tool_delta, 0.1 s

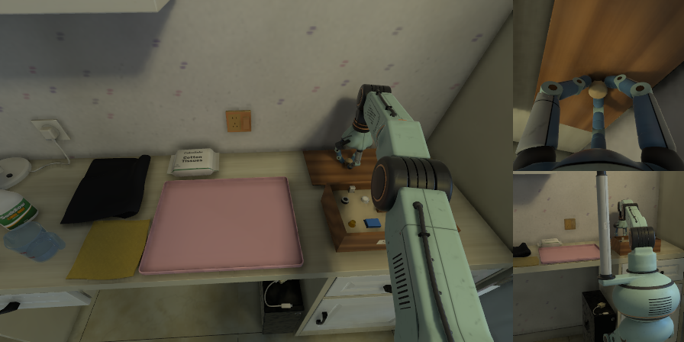R 333 588 622, 0 100 1, -5 -1 100, 24, tips 0 -21 147, 16 10 147, -17 10 147. Base. Head -3 46. Camera 617, 0 72 70, 100 0 0

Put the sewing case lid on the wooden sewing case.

R500500500500500500479t500517493i482489489m518489489 B500500500
